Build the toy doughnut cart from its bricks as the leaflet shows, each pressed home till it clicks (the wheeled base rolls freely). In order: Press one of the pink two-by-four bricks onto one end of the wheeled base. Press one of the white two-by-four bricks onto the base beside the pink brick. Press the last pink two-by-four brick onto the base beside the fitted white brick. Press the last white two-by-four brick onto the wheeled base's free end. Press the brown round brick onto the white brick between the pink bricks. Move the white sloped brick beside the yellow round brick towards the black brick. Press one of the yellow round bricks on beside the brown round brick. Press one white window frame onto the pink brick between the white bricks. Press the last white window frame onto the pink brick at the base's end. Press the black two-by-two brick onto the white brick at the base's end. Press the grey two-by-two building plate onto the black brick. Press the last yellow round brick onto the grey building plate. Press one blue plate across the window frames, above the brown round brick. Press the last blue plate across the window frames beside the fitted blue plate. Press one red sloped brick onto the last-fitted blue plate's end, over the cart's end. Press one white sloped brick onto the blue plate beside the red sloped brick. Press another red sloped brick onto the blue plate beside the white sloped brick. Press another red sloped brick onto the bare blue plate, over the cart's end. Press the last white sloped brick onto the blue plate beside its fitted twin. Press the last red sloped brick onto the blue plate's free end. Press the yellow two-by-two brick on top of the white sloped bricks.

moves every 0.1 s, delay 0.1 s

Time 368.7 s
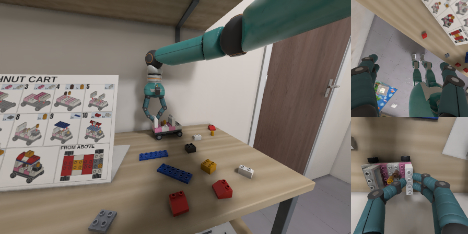C515 R478534382496600498407495463010t500486645i512513646m488513646e543469344 L401474250500600500569500572126t500575645i512426647m488426647e393444181 E454515

hold
R500501500
R500502500
hold
hold
hold
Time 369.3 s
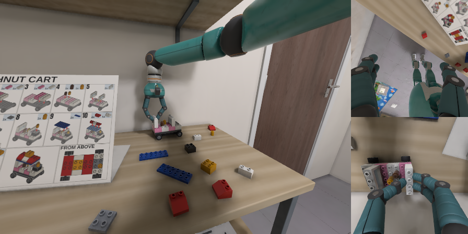C515 R478534382496600498407495463010t500486645i512513646m488513646e543470344 L401474250500600500569500572126t500575645i512426647m488426647e393444181 E454515

R500501500
R500500500t500515494i500488495m500487495
Rt500505498i500496498m500496498
Rt500499500i500501500m500501500
Rt500498500i500502500m500502500
Rt500497500i500503500m500503500
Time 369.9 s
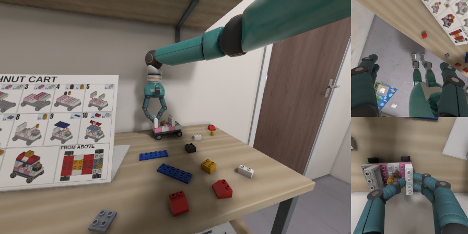C515 R478534382496600498407495463013t500484645i512514646m488514646e543469344 L401474250500600500569500572126t500575645i512426647m488426647e393444181 E454515

Rt500497500i500504500m500503500
Rt500497500i500503500m500503500
Ri500503500m500503500
Rt500498500m500503500
hold
R500498500t500495500i500505500m500505500
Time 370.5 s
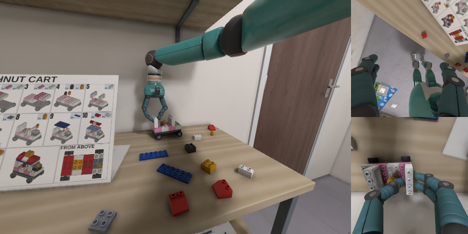C515 R478534382496600498407495463022t500480645i512519646m488519646e543469344 L401474250500600500569500572126t500575645i512426647m488426647e393444181 E454515

R500490500t500487500i500513500m500513500e501491500
R501482501t500482500i500518500m500518500
R503485502
R506493502500501501500t500492500
R509499503
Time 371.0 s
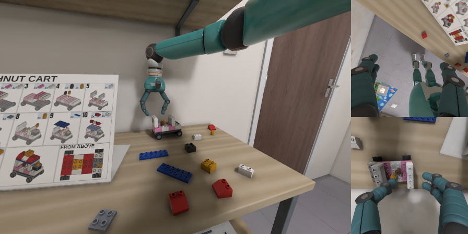C515 R479528383495600498407495463056t500463645i512536646m488536646e544466344 L401474250500600500569500572126t500575645i512426647m488426647e393444182 E454515

R509501503
R508501503
R508500503500500501500
R508500504
R508501503
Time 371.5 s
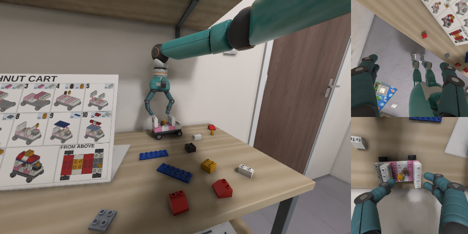C515 R484528385494600499407494464060t500461645i512538646m488538646e549465345 L401474250500600500569500572126t500575645i512426647m488426647e393444181 E454515

R509502503499500501500
R508502503
R505501502
hold
hold
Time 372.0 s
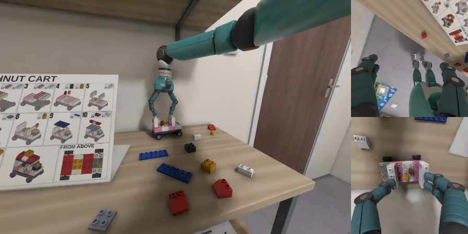C515 R487529386493600498407493464060t500461645i512538646m488538646e552466345 L401474250500600500569500572126t500575645i512426647m488426647e393444181 E454515

hold
R500502500500500501500
R500504500499500502500
R500505500
R499506500500500500500
R499508500501500499500
R500509500501500498500
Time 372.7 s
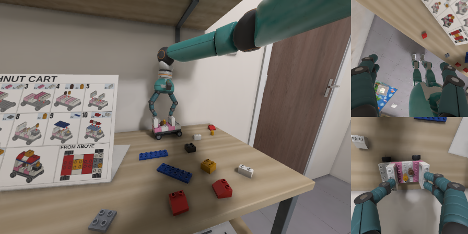C515 R487530386492600497407491464059t500462645i512538646m488538646e552466345 L401474250500600500569500572126t500575645i512426647m488426647e393444182 E454515

R500510500501500497500t500498501
R499510500500500497500t500497501
R500511501500500497500
R501513501501500497500t500497501i500501501m500501501
R501514501501500497500
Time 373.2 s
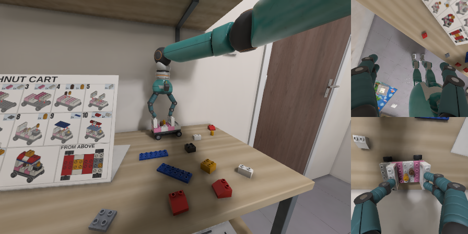C515 R486530386496600499407496464059t500461645i512537646m488538646e550467345 L401474250500600500569499572126t500575645i512426647m488426647e393444182 E454515

R501515501500500497500
Rt500498501
R501515501500500498500
Ri500502501m500502501
Ri500502502
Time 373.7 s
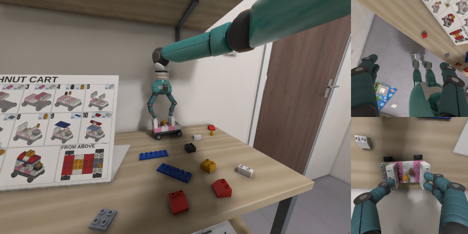C515 R486531386499600501407499465060t500460645i512537646m488537646e548467345 L401474250500600500569499572126t500575645i512426647m488426647e393444182 E454515

Ri500503502
Rt500499502m500503502
hold
Ri500503502
Rt500498501
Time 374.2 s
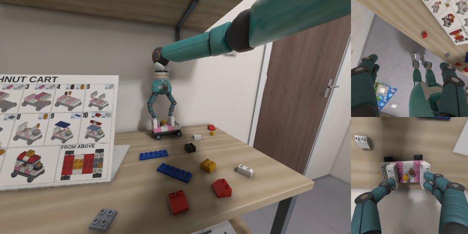C515 R486530386499600501407499465060t500461646i512538647m488538647e548467345 L401474250500600500569499572126t500575645i512426647m488426647e393444182 E454515

Rt500498500i500503501
hold
hold
Rt500497500
R502515501
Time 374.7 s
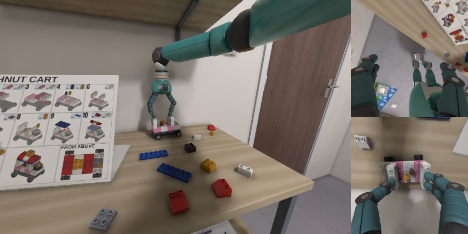C515 R486530386498600501407499464059t500462646i512538647m488538647e548467345 L401474250500600500569499572126t500575645i512426647m488426647e393444182 E454515

R502513501i500503501m500503500
R502511501
R502509501t500496500
R502507501
R501505501
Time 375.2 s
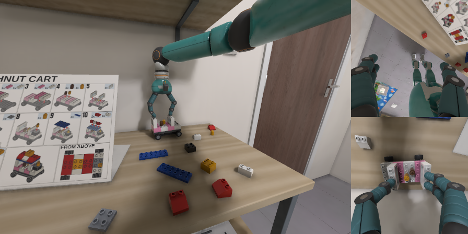C515 R486530386498600500407499464063t500459646i512539647m488540647e549466345 L401474250500600500569500572126t500575645i512426647m488426647e393444182 E454515

R501503501t500501500
R500502501t500502500m500499500
R500500500i500499500m500498500
R500499500
R500498500t500501500i500498500m500498500
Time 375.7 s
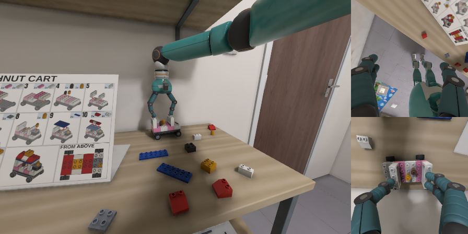C515 R487530386500600500407500465063t500460646i512541647m488540647e549466345 L401473250500600500569500572126t500575645i512426647m488426647e393444181 E454515

Ri500498500
hold
Ri500499499
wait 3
R501502500
hold
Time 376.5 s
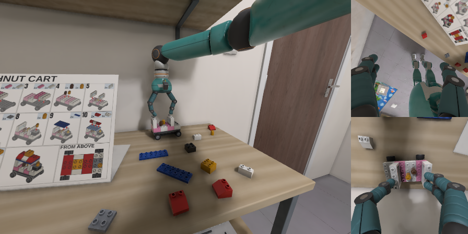C515 R487529386500600501406500465061t500460646i512538646m488538647e549466345 L401474250500600500569500572126t500575645i512426647m488426647e393444181 E454515

hold
hold
R500491500
R501481498t500504500i500496500m500496500
R511484486t500505500i500495500m500495500
R522495474t500505500m500495500e535487497
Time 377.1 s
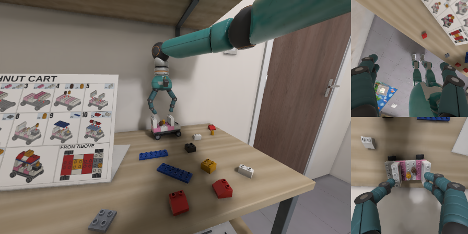C515 R487525385500600501407500464060t500461646i512538646m488538647e549464344 L401474250500600500569500572126t500575645i512426647m488426647e393444181 E454515

R529507466t500505500i500495500m500495500
R532516462499501500500t500501500i500499500m500499500
R533523461t500507499i500495500m500495499
R532522462499501500500t500502500i500497500m500497500
R530520464t500506499i500496499m500495499
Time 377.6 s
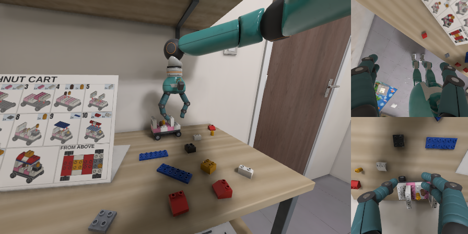C515 R502530368500600501406501465048t500467646i512532646m488532647e571460342 L401474250500600500569500572126t500575645i512426647m488426647e393444181 E454515

R527520467499501500500t500499500i500499500m500499500
R519519477t500499500
R511517486m500501500
R505510494
R501504498
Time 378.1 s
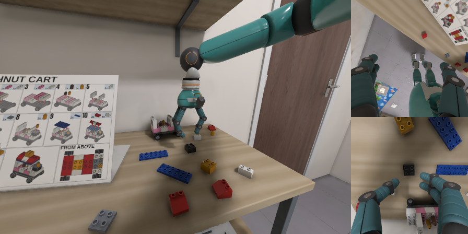C515 R514541353500600501406500467043t500469645i512530646m488529646e583459337 L401474250500600500569499572126t500575645i512426647m488426647e393444181 E454515

hold
hold
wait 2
R500499500
R500499501
hold
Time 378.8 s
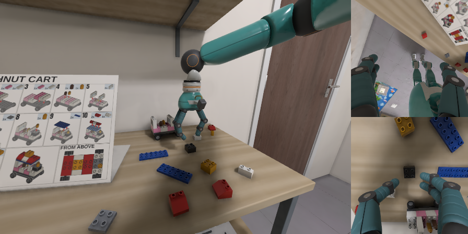C515 R515542353500600500406500467043t500469645i512530646m488530646e583459337 L401474250500600500569500572126t500575645i512426647m488426647e393444181 E454515

hold
hold
R500510499
R500519499
R500522500
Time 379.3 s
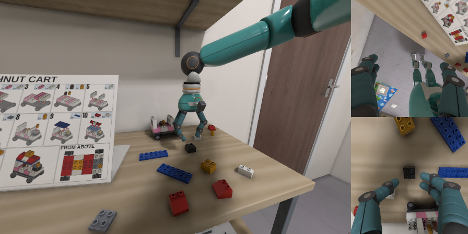C515 R515544353500600500406500467043t500469645i512530646m488530646e583459338 L401474250500600500569500572126t500575645i512426647m488426647e393444181 E454515

R500520500e495506503
R500516500e497503502
R500510500e498501501
hold
R500502500
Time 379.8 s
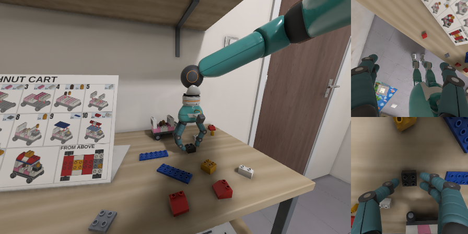C515 R515553353500600500406500467043t500469645i512530646m488530646e580463339 L401474250500600500569500572126t500575645i512426647m488426647e393444181 E454515

hold
R500500500t500504500i500496500m500496500
Rt500505500i500495500
Rm500496500
Rt500505500i500495500m500496500
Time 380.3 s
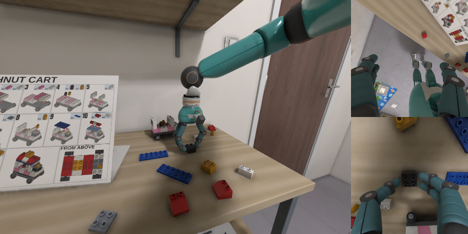C515 R515553353500600500406500467037t500473645i512526646m488527646e580463339 L401474250500600500569500572126t500575645i512426647m488426647e393444181 E454515

Rt500504500i500495500m500496500
Rt500504500m500496500
Rt500502500i500495500m500496500
Rt500501500i500499500m500500501
Rt500509497i500494498m500494498
Rt500518494i500488496m500488496
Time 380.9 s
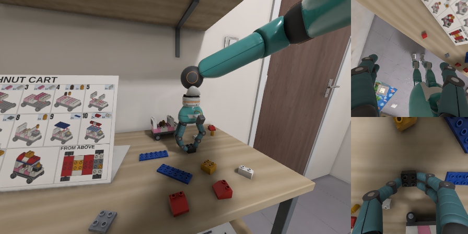C515 R515553353500600500406500467029t500476646i512522647m488523647e580463339 L401474250500600500569500572126t500575645i512426647m488426647e393444181 E454515

Rt500523491i500483494m500483494
Ri500483494
Rt500522491i500481494m500482494
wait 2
R500488500
R500474502500502500500
R498462507500510500500
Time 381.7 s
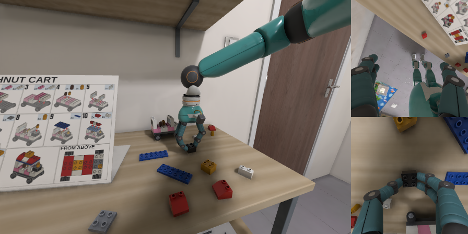C515 R515551353500600500406500467026t500479645i512521647m488522646e581462339 L401474250500600500569500572126t500575645i512426647m488426647e393444181 E454515

R496456514500519500500
R494459522500528500500
R492468527500532500500
R490476531500534500500
R490482532500534500500
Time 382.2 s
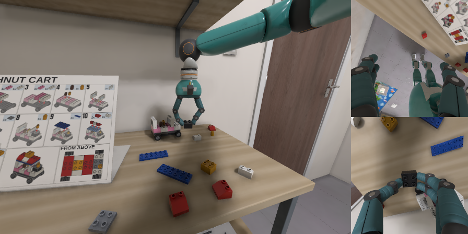C515 R512531361500600500400500505026t500479645i512521647m488522646e581457338 L401474250500600500569500572126t500575645i512426647m488426647e393444181 E454515

R490487532500534500500
R490490533500534500500
R490495535500534500500e477503507
R490501536500534500500e474504507
R490513533501533500500
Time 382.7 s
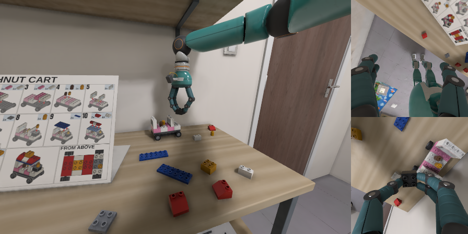C515 R507523380499600499424500565026t500479645i512521647m488522646e570458341 L401474250500600500569500572126t500575645i512426647m488426647e393444181 E454515

R492524528501531500500
R496530518500524500500
R498526508500516500500
R499515502501508500500
hold
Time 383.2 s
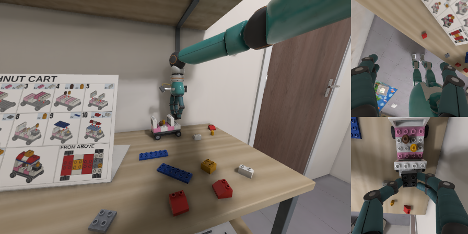C515 R503534392499600499464501593026t500479645i512521647m488522646e559465344 L401474250500600500569500572126t500575645i512426647m488426647e393444181 E454515

hold
hold
R498503500500499501500
R497506499501499502500
R497506499
